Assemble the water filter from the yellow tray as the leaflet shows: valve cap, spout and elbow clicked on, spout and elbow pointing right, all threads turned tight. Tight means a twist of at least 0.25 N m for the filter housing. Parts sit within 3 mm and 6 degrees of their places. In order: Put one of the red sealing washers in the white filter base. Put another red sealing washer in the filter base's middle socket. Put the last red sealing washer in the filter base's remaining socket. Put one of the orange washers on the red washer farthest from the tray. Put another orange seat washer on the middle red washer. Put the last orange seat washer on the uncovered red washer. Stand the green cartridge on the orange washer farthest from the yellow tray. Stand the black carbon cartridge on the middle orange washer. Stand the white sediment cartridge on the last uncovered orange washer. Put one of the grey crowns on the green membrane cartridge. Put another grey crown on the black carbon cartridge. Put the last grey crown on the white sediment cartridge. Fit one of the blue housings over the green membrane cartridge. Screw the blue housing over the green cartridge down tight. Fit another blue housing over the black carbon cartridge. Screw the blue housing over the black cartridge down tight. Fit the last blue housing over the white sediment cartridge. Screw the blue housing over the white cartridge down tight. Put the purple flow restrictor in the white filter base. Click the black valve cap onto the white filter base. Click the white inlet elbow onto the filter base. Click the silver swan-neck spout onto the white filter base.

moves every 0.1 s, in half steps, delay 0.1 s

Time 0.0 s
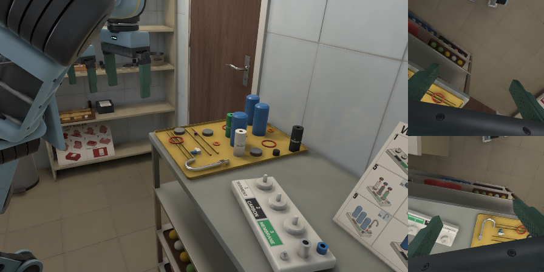C526 R462551412499600500423500564110e465503334 L412569467500600499424500564110e356531518

hold
R500494500 L500494500e504508503
R498480498e493478496 L500480500e512510500
R498464498500500498500e489460496 L500464498502500498500e513500499
R498452498502500498500e487450495 L498450498e511488494
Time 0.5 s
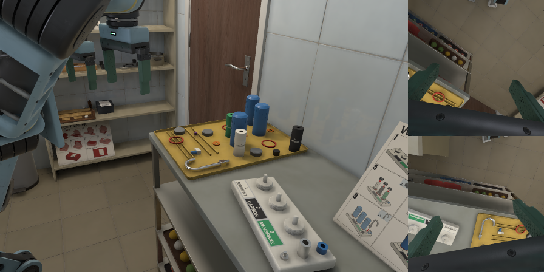C526 R462548411499600500423500564110e464501334 L412566467500600499424500565110e357532518

R498442500e484444497 L498442500e508478491
R500448500e488446498 L500450500e502474492
R500456500e490448498 L498456500e500470490
R500460500e490448498 L500458500e498468491
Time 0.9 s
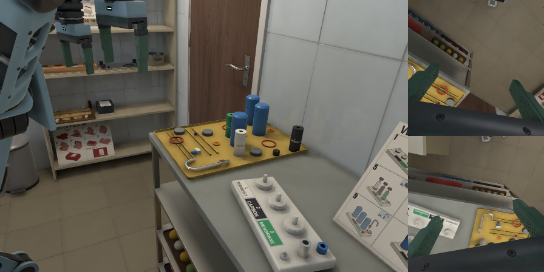C526 R462536411500600501423499564110e461490333 L412554467501600500424500565110e359527517

R500462500e490450498 L500462500e496470489
R500464500e492450500 L500466500e494474489
R502476502e495450503 L502478502e492480490
R503494505498500502500e501466506 L502496502498500502500e495496493
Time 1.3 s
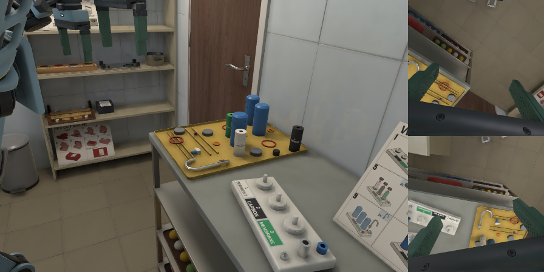C526 R462527411500600501423499564110e459479333 L412546467501600500424500565110e358521514

R504504503 L502506502e498510500
hold
hold
hold
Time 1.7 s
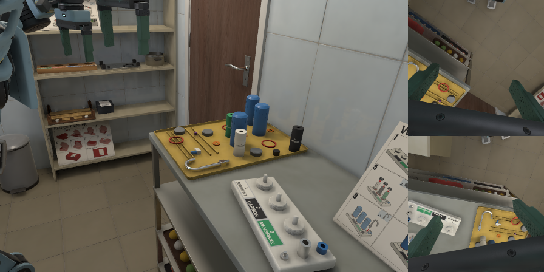C526 R463528412499600499423500564110e459474334 L412546467500600499424501564110e357521514

hold
B501500497
B504499490
B508498481
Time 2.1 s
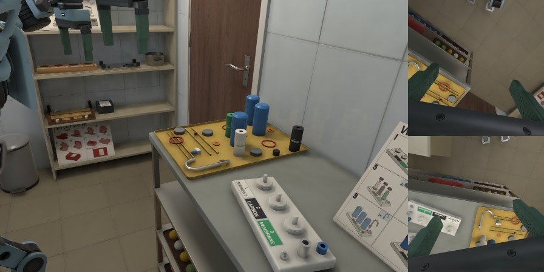C526 R463528411499600500424500565110e459474334 L412546467500600499424501565110e358521514

B511497472
B514496464
L502500500 B517495456
B519494449
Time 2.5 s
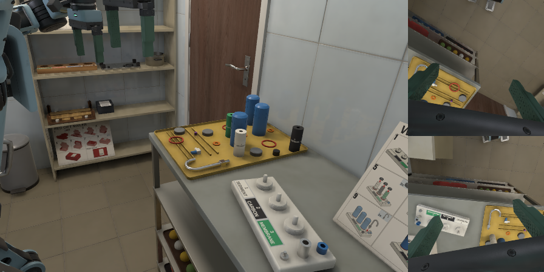C526 R468528404499600500430500572110e458474328 L423546464500600499430501572110e371521516

B522493443
B524492437
B526491433
B528490428
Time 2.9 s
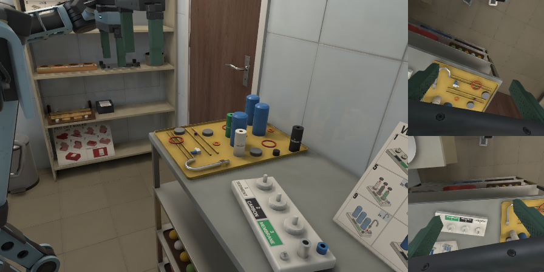C526 R477528389499600500444499583110e453474317 L444546456500600499445501583110e400521516

B529490425
B529490422
B530490420
B531490419
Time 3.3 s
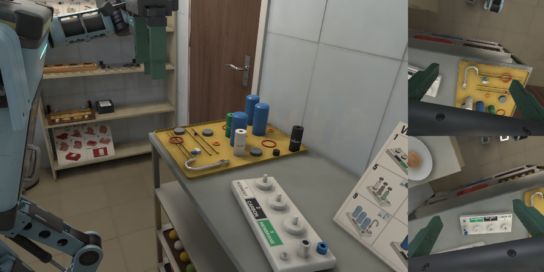C526 R484528367499600500465499594110e444474302 L467546440500600499466501594110e438521509

B531489419
B531489419
B530490422
B528491425
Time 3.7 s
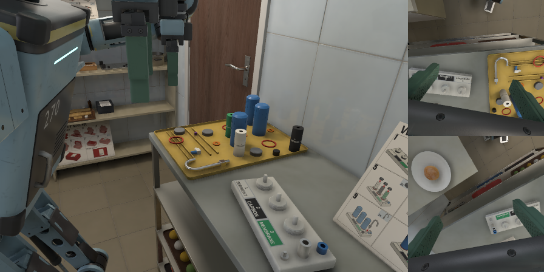C526 R485528343499600501490499599110e430474290 L488546418499600499490501599110e476521492

B527491429
B525491434
B523492440
B521493445
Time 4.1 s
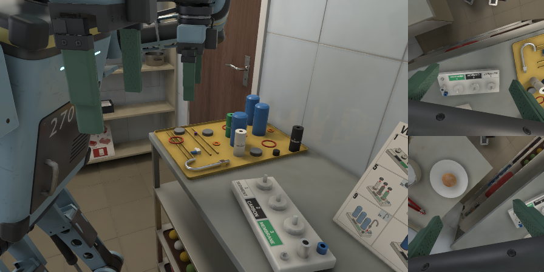C526 R481528322499600501511499599110e416474282 L500546395499600500511501599110e505521469

B518495452
B516496459
B513496467
B509497475
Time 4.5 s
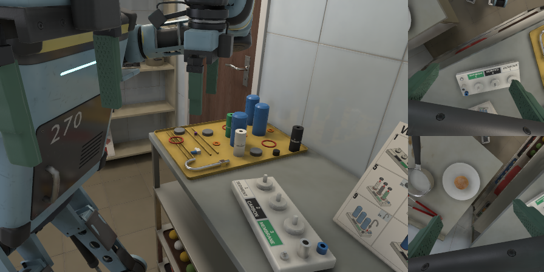C526 R477527310499600501525499597110e406474279 L505546379499600500525500597110e522521450

B506498483
B503499492
hold
hold
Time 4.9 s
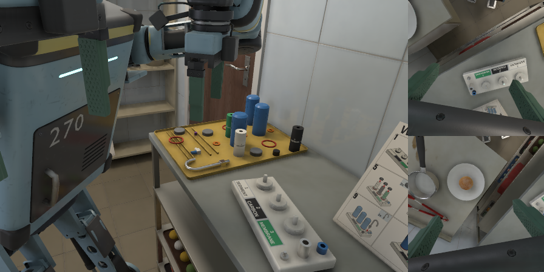C526 R475528306499600501529499596110e402474278 L506546374499600500529500596110e527521442

hold
hold
L507484514500498500500e499478522
L517468534500496500463e497456544
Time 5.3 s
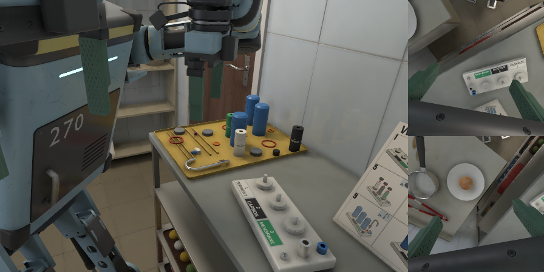C526 R475528306499600501529500596110e402474278 L506546374499600500529501596110e527521443

L530468561500492500500e496450579
L542480584500488500500e490448606
L547490596500486500500e479448618
L547494596500484500500e472458617
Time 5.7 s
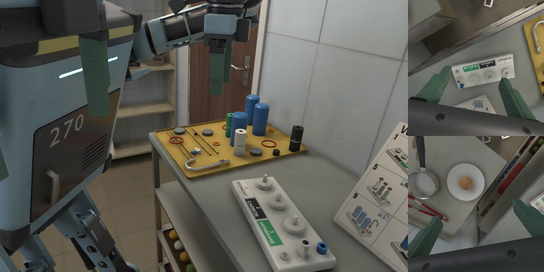C526 R475528306499600501529499596110e402474278 L514540389500600500522500598073e526510459

L547496598500482500500e469476610
L547500598500480500500e469490600
L549500598500478500500e469504590
L551500599502478500500e471518582
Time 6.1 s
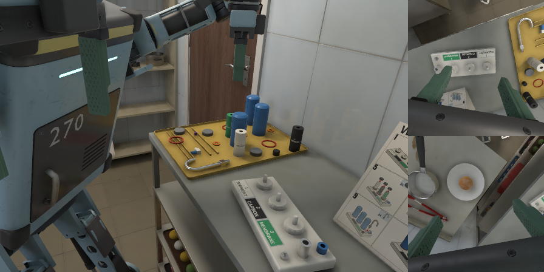C526 R475527306499600501529499596110e402474278 L524540411500600499508501600073e519504483

L551500599502476500500e473524572
L549500596500476500500e470524567
L549500598500476500500e467522562
L547502598502476500500
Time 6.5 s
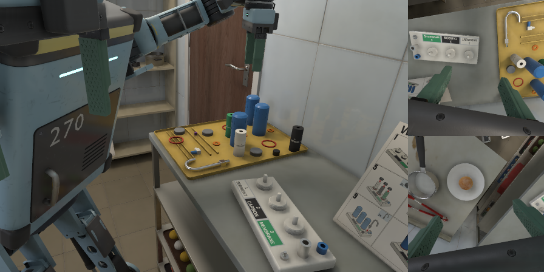C526 R475527306499600501529499596110e402474278 L535540433500600499490501599073e512509500

L547504598502474498500
L549508596500474498500
L550514594500476500500
L548522594502478500500
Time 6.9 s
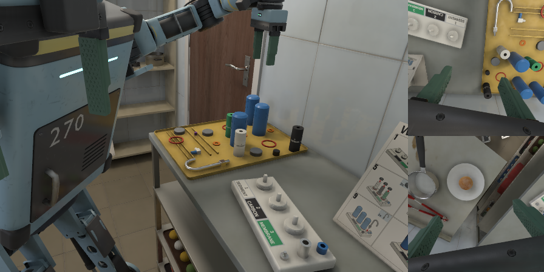C526 R475527306499600501529499596110e402474278 L546541454500600499471501596073e505515512

L546530593502480500500e475518530
L544540591502480498500e473518529
L544548585500480498500
L542558580500482500500
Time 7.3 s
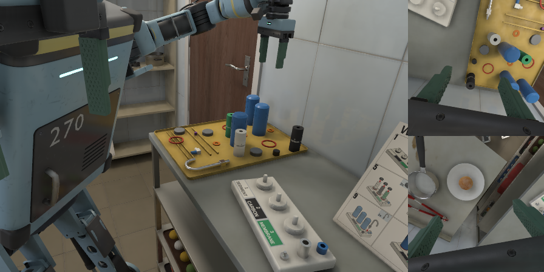C526 R475528306499600501529499596110e402474278 L556549475500600500456500590073e499520519

L539568576500486498500
L535576569502488498500
L530584559502490498500
L526590552500492498500
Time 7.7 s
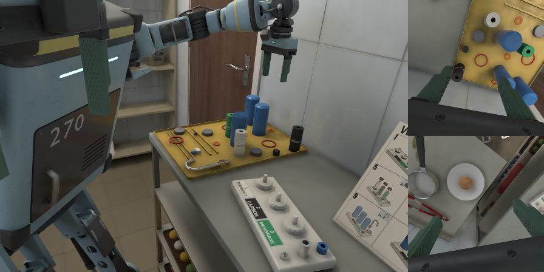C526 R475527306499600501529499596110e402474278 L564564491500600500446500584073e496526522

L524596544500494500500
L520598539500496500500
L516602530500496498500
L512604523
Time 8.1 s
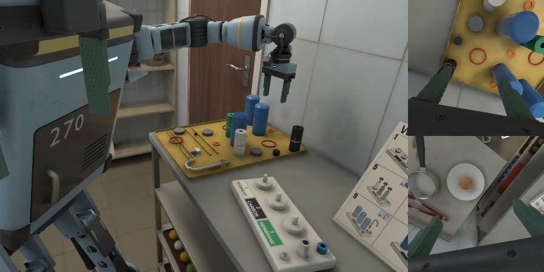C526 R475527306499600501529500596110e402474278 L569586501499600500443500582073e495531523

L509604516
L507606514500498500500
L506600509
L505590505e513518486
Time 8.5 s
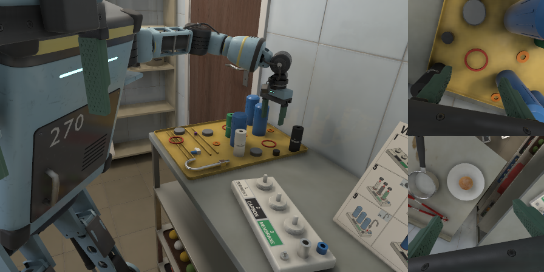C526 R475527306499600501529500596110e402474278 L570609504499600500441500581073e497537522

L502574502e511514488
L502556502e510514490
L500534502
hold
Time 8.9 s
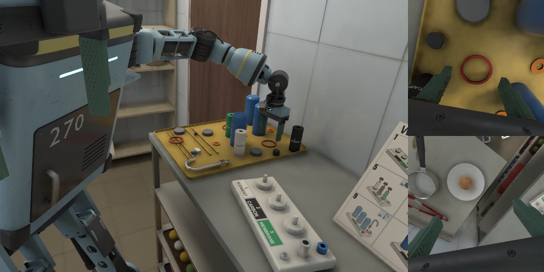C526 R475528306499600501529500596110e402474278 L571624505499600500441500581073e500541519

hold
hold
L502518502
L503536505
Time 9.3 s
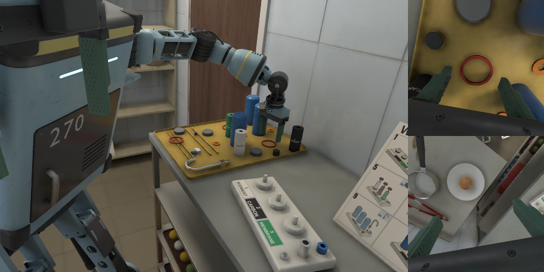C526 R475527306499600501529500596110e402474278 L571625505500600500441500581073e500542519

L502536502
L502524500
L500514500
hold
